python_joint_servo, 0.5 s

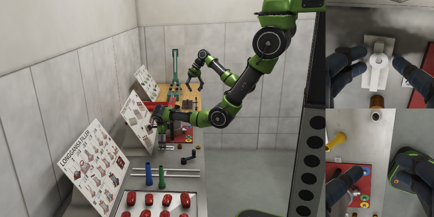R joints 20 24 100 30 -96 141, 599 -355 1030, -3 1 -100, -87 -50 2, 41, tips 0 -30 145, 12 28 146, -12 28 146. L joints -6 24 64 38 -72 109, 629 100 826, 0 0 -100, 34 -94 0, 31, tips 0 25 146, 12 -24 147, -12 -24 146. Torso joints 687. Base. Camera -4 1304 1567, 43 -83 -36, -90 -44 -5
right.servo_j([0.358, 0.411, 1.741, 0.523, -1.674, 2.456])
right.gripper.move(0.041)
right.move_thumb(0.000, -0.030, 0.145)
right.move_index(0.012, 0.028, 0.146)
right.move_middle(-0.012, 0.028, 0.146)
left.servo_j([-0.103, 0.412, 1.124, 0.655, -1.261, 1.899])
left.gripper.move(0.031)
left.move_thumb(0.000, 0.025, 0.146)
left.move_index(0.012, -0.024, 0.147)
left.move_middle(-0.012, -0.024, 0.146)
torso.move(0.687)
base.move(0.000, 0.000, 0.000)

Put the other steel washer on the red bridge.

right.move_middle(-0.012, 0.029, 0.147)
left.servo_j([-0.103, 0.413, 1.116, 0.656, -1.254, 1.894])
left.gripper.move(0.020)
left.move_thumb(0.000, 0.019, 0.146)
left.move_index(0.012, -0.019, 0.147)
left.move_middle(-0.012, -0.019, 0.146)
